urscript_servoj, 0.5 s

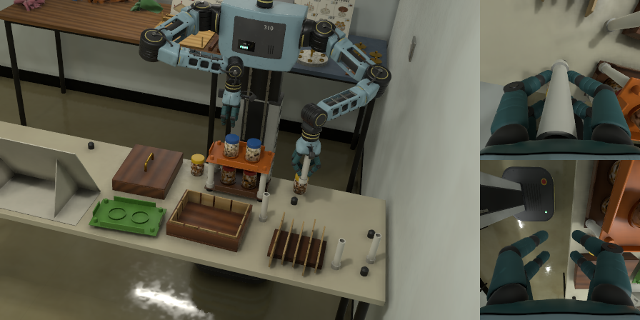R joints 82 29 -104 132 72 -82 103, 273 -49 191, 0 0 -100, 100 2 0, 33, tips 19 -25 131, 19 25 131, -19 24 131, -19 -25 131. L joints 62 58 -77 102 -108 81 -34, 463 268 160, 1 0 -100, 22 -98 0, 16, tips 18 16 130, 19 -17 131, -19 -6 127, -19 7 127. Torso joints 799. Base. Camera 2051 293 1247, -82 -13 -56, -22 97 9
servoj([1.4239, 0.5137, -1.8111, 2.3005, 1.2611, -1.4303, 1.8053]) # right
rq_move(179) # right
set_thumb([0.019, -0.025, 0.131]) # right
set_index([0.019, 0.025, 0.131]) # right
set_middle([-0.019, 0.024, 0.131]) # right
set_ring([-0.019, -0.025, 0.131]) # right
servoj([1.0767, 1.0118, -1.3490, 1.7799, -1.8784, 1.4193, -0.5861]) # left
rq_move(218) # left
set_thumb([0.018, 0.016, 0.130]) # left
set_index([0.019, -0.017, 0.131]) # left
set_middle([-0.019, -0.006, 0.127]) # left
set_ring([-0.019, 0.007, 0.127]) # left
set_torso([0.799])
set_base([0.000, 0.000, 0.0000])

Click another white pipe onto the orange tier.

servoj([1.4242, 0.5139, -1.8110, 2.2988, 1.2616, -1.4301, 1.8033]) # right
rq_move(177) # right
set_middle([-0.019, 0.025, 0.131]) # right
servoj([1.1112, 1.0597, -1.3176, 2.2041, -1.8404, 1.5787, -0.3447]) # left
rq_move(251) # left
set_thumb([0.018, 0.007, 0.127]) # left
set_index([0.019, -0.002, 0.125]) # left
set_middle([-0.019, -0.002, 0.125]) # left
set_ring([-0.019, 0.002, 0.125]) # left
set_base([0.000, 0.000, 0.0003])
